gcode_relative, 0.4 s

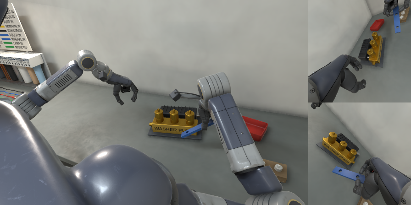R 544 -138 148, 1 0 -100, 93 37 1, 10, tips 19 29 108, 18 63 108, 6 45 63, -10 42 56, -22 42 51. L 537 209 172, 0 -1 -100, -86 51 0, 37, tips 16 -24 123, 23 -75 125, 6 -75 124, -10 -40 65, -22 -39 59. Base. Camera -1 -333 594, 69 51 -51, 54 -84 -11

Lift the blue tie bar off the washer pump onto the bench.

T1 G91 G1 X-39.5 Y-84.3 Z-2.8 A-0.2 B0.1 C3.7 S0.0
T2 G91 G1 X17.0 Y-35.6 Z-3.2 A0.1 B-0.2 C-16.8 S46.1
T2 M100 (thumb) -0.2 8.3 1.0
T2 M100 (index) 0.5 -1.8 0.5
T2 M100 (middle) 0.0 -1.8 1.0
T2 M100 (ring) 0.0 -0.5 1.8
T2 M100 (little) 0.0 0.0 1.2
